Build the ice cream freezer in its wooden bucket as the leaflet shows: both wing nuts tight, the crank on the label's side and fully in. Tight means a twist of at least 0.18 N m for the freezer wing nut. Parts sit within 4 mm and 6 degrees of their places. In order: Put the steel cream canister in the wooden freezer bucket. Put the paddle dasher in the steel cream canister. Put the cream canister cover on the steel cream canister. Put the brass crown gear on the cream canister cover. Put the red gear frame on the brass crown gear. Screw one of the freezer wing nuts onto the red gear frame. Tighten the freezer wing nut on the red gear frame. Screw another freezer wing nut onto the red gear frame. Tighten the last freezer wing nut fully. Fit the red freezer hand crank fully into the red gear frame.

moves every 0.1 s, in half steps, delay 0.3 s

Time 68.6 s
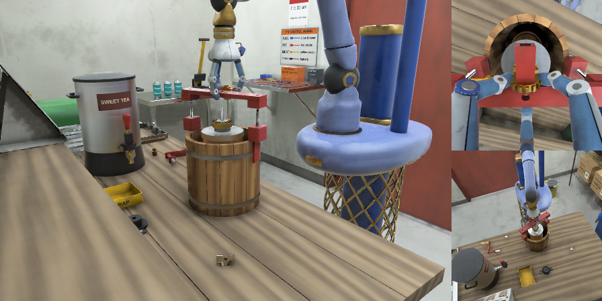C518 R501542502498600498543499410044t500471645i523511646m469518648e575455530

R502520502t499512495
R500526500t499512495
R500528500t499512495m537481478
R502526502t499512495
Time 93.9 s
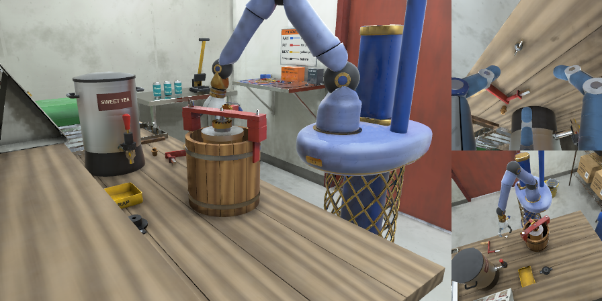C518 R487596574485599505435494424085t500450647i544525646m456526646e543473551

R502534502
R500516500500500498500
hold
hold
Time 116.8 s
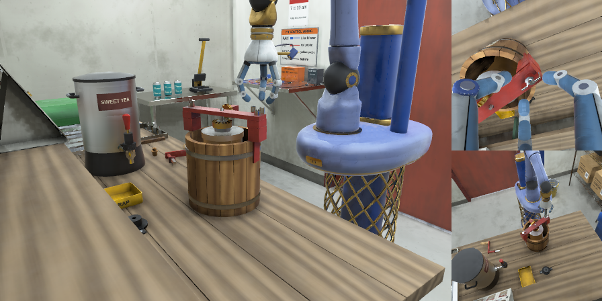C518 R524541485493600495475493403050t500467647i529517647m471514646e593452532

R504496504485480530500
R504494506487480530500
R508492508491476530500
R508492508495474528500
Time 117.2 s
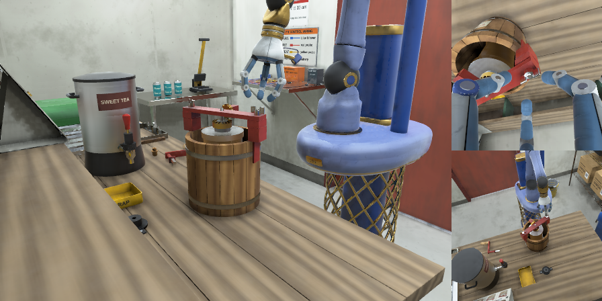C518 R525540485474595481491479403050t500467647i528516647m471516647e607453536

R506492510503470522500
R506490510510468518500
R508488512514468514500
R510488514516468512500
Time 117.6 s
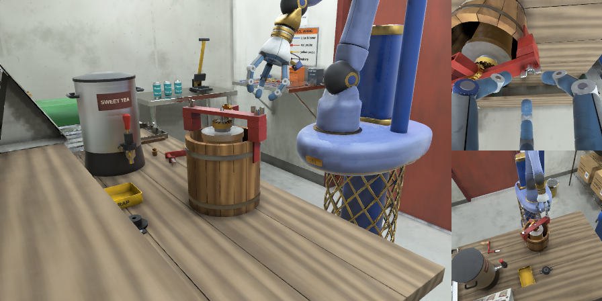C518 R526538487461588472514476404050t500467647i528516647m471516647e617455541

R514490516518466508500
R516490518518468508500
R518490520514476506500
R518492518508484504500
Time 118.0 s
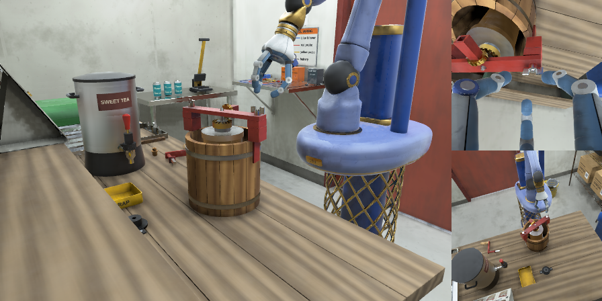C518 R528536490459587472539489409050t500467647i528516647m471516647e621456546

R510496510504492502500
hold
hold
hold
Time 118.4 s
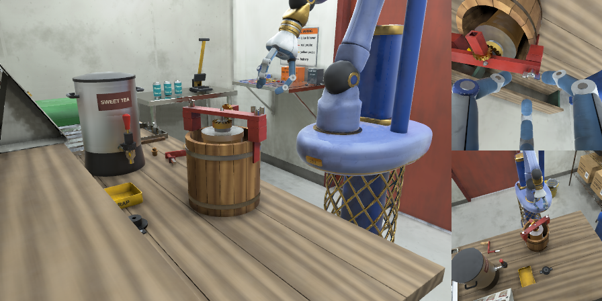C518 R531534493460587473551497414050t500467647i528516647m471516647e624458550

B499498500
B498494500
B497489500
B496485500
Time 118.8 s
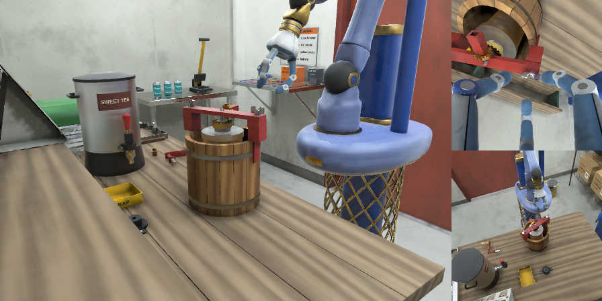C518 R531534493460587473551497414050t500467647i528516647m471516647e624458550

B494480500
B493476500
B492472500
B491469499
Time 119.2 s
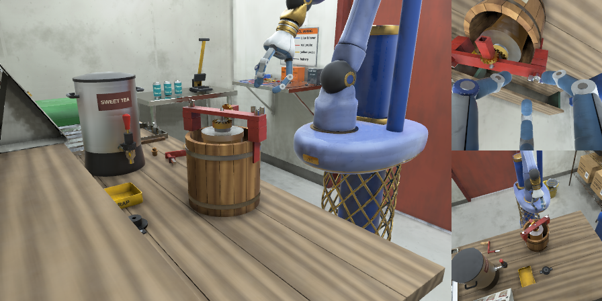C518 R529534499460587473551497414050t500467647i528516647m471516647e622458556

B490465499
B489461500
B488458500
B488456499
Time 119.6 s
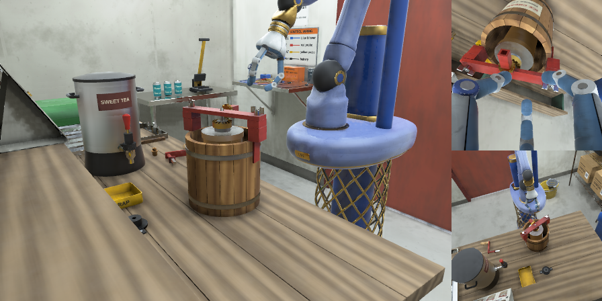C518 R523534513460587473550497414050t500467647i528516647m471516647e617458568

B487453499
B486451500
B485450500
B485449499
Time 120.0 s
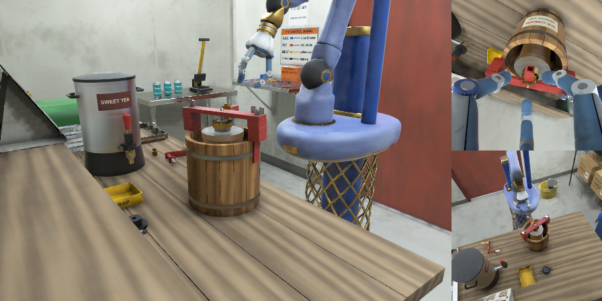C518 R516534528460587473550497414050t500467647i528516647m471516647e609458585

B485447499
B486447500
B485447500
B485448499
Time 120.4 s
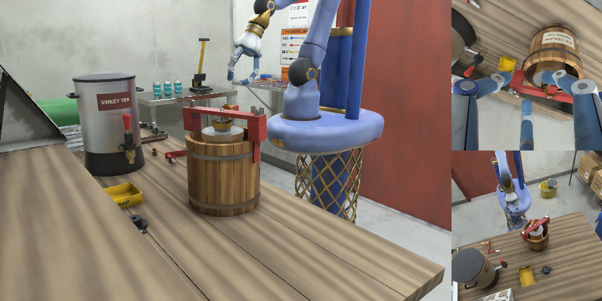C518 R508534549460587473550497414050t500467647i528516647m471516647e601458605

B485449499
B486450500
B486451500
B487453499
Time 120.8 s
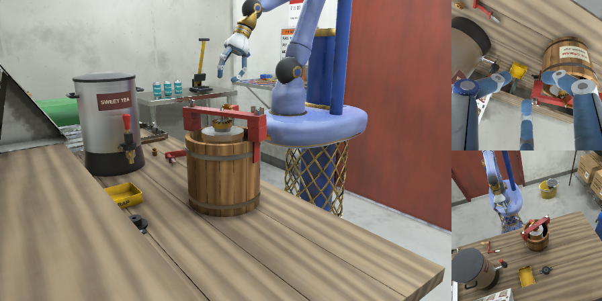C518 R498534573460587473550496414050t500467647i528516647m471516647e593458626

B488456499
B488458500
B489461500
B490465500
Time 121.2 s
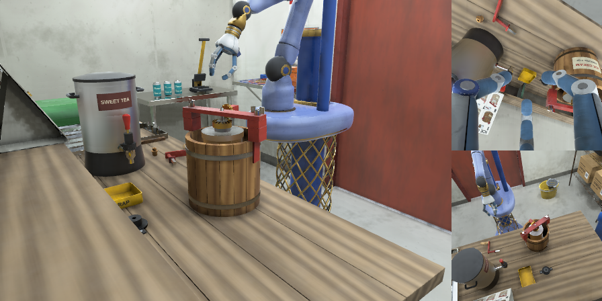C518 R491534589460587473550497413050t500467647i528516647m471516647e585458645

B491468499
B492472499
B493476500
R500500500 B494480500
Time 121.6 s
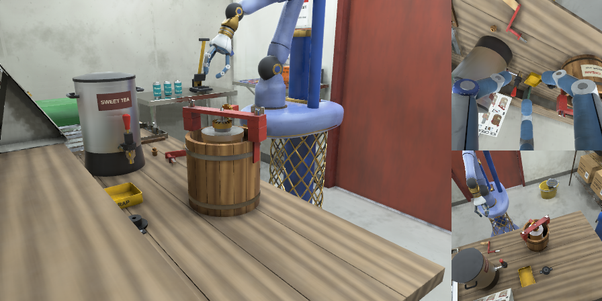C518 R485534603460587473550496413050t500467647i528516647m471516647e579458659

B495484500
B497489500
B499494500
hold
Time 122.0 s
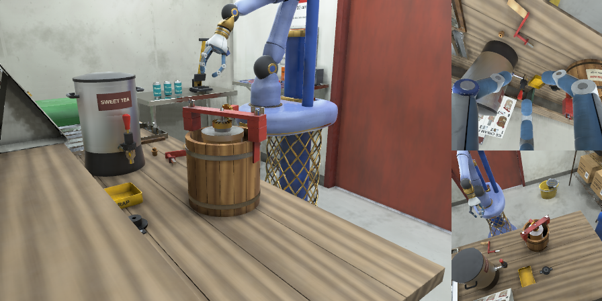C518 R482534612460587473550496413050t500467647i528516647m471516647e575458668

hold
hold
R492506498502498498500
R482516494506494496500
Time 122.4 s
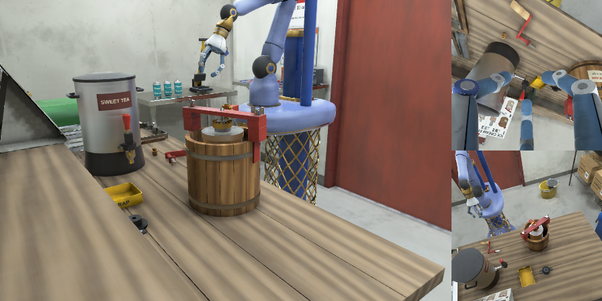C518 R481534613459587473550497413050t500467647i528516647m471516647e575458669

R468530487512486496500
R454542483516480494500
R440556479518476496500
R433568474518472500500
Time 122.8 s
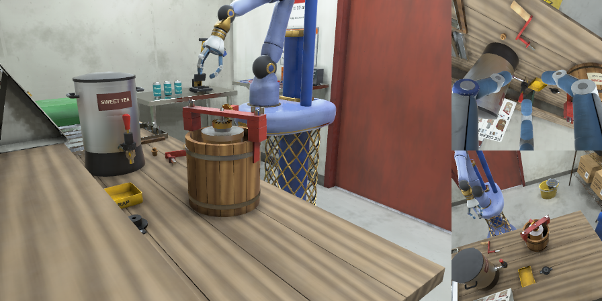C518 R478538612463589475554499416050t500467647i528516647m471516647e568455666

R431572476518468504500
R430574478516468506500
R430578482514466508500
R432580486514466508500
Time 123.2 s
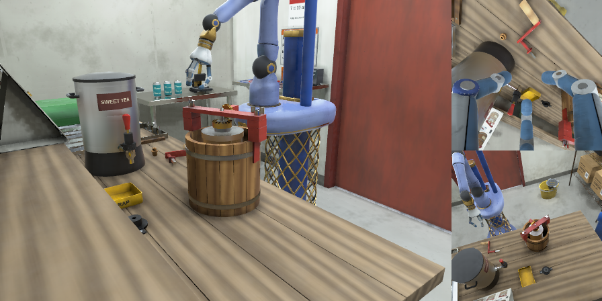C518 R465551607468593481570509429050t500467647i528516647m471516647e546452655

R440580493516468504500
R448582497516468502500
R460582499516468498500
R472584503516470494500
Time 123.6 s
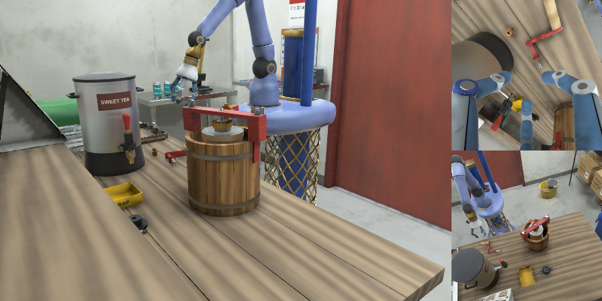C518 R451568605470594484584518449050t500467647i528516647m471516647e525456643

R484582504516470488500
R490580504516472486500
R494576504516472484500
R496574502516472482500
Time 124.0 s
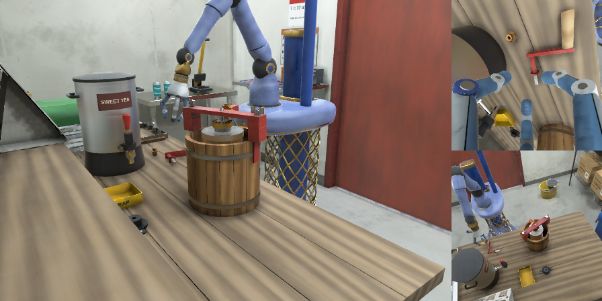C518 R445588605480597490595517474050t500467647i528516647m471516647e507464637

R498570502514474482500
R498566500512478482500
R498550500508484486500
R500532500504490492500
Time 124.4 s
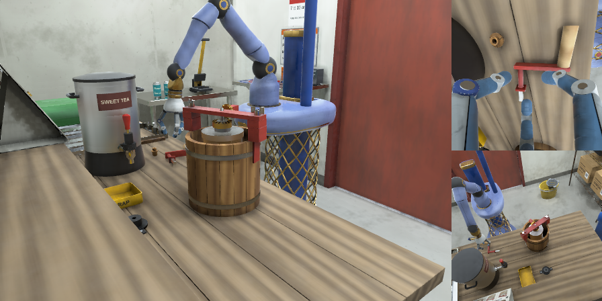C518 R444601606492600498599508492050t500467647i528516647m471516647e493475632

R500514500
hold
hold
hold
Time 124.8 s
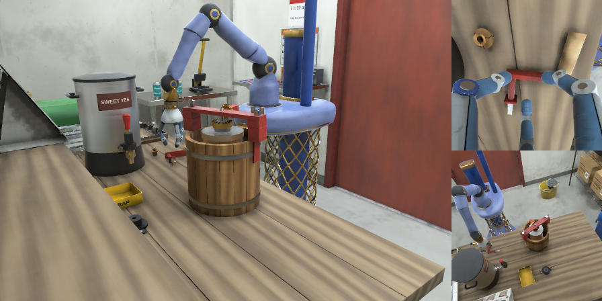C518 R444609606499600502600501501050t500467647i528516647m471516647e487482630

R498506500t500505500i496498500m504497500
R496516500500498500500
R496530500t500505500i496498500m505498500
R498540500t500505500i496497500m505498500
R500542498t500505500i496497500m505498500
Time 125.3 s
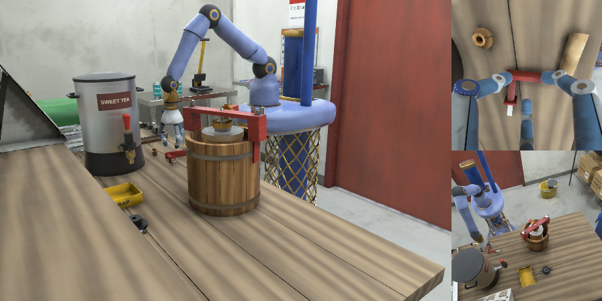C518 R444611606499600502600501501044t500470647i526515647m474515647e486483630

R500536500t500505500i496497500m504497500
R500528500t500505500i495498500m504497500
R500518500500500502500t500505500i495498500m504497500
Rt500505500i495498500m505497500
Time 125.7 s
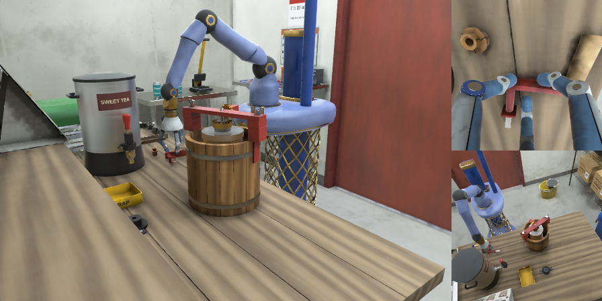C518 R444619606499600502600501502032t500476647i522512647m479512647e483488628

R500502500t500505500i495497500m505497500
Rt500505500i495497500m505497500
Rt500505500i495497500m505497500
Rt500506500i495497500m501500500
